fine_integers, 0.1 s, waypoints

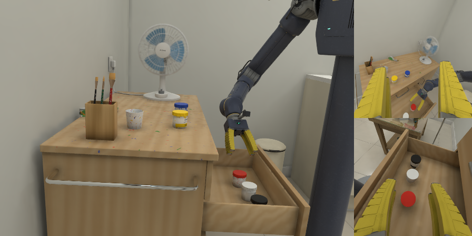R 394 -140 660, 21 74 -64, 97 -23 6, 79. L 463 5 1248, 40 -88 -25, -84 -46 29, 110. Camera 1117 727 1060, -42 -87 -24, -90 42 5
39371,-13985,65992,-19175,-15695,-9552,7898,46321,506,124777,18145,-8191,11579,11012

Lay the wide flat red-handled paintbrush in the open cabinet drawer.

39356,-14051,66044,-19170,-15834,-9391,7759,46331,512,124775,18142,-8190,11576,11015
